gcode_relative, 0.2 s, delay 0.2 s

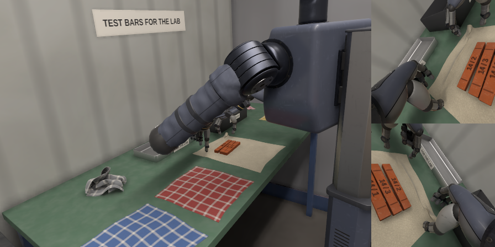R 586 -158 40, 4 5 -100, 63 78 6, 52, tips 15 13 124, 21 80 125, 4 80 125, -13 81 122, -27 83 109. L 530 40 41, 6 -1 -100, -96 28 -6, 37, tips 15 -10 125, 15 -79 125, 6 -44 74, -10 -40 66, -21 -39 59. Base. Camera -385 728 530, 79 -52 -31, -57 -82 -9

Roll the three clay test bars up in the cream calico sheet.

T1 G91 G1 X1.9 Y0.1 Z-0.2 A-0.7 B0.8 C3.6 S52.1
T2 G91 G1 X2.7 Y0.7 Z-0.3 A0.2 B0.9 C-3.0 S28.9
T2 M100 (thumb) -0.1 -0.5 0.0
T2 M100 (index) -1.0 0.3 0.0
T2 M100 (middle) 0.0 0.0 1.1
T2 M100 (ring) -1.0 0.1 0.1
T2 M100 (little) -0.2 0.0 1.2
